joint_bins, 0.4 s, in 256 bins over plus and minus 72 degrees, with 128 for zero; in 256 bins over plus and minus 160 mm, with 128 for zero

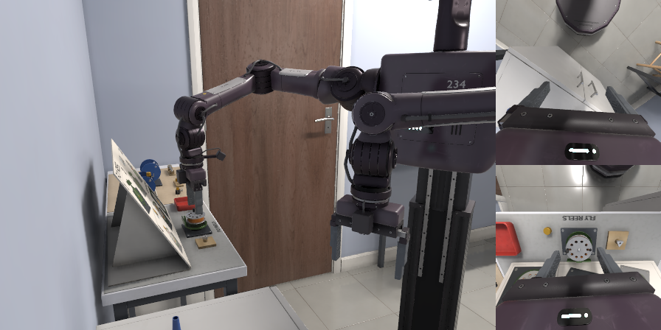R joints 28 98 -44 88 -74 8 114, 341 -593 79, 0 0 -100, 49 87 0, 72. L joints 94 6 -97 87 -84 4 172, 442 -45 115, 0 0 -100, 0 100 0, 110. Torso joints 761. Base. Camera 1081 155 486, -77 -57 -27, -59 81 -2

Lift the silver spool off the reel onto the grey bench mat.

125 124 125 125 134 125 134 166 128 128 128 128 128 128 128 255 128 128 128 128
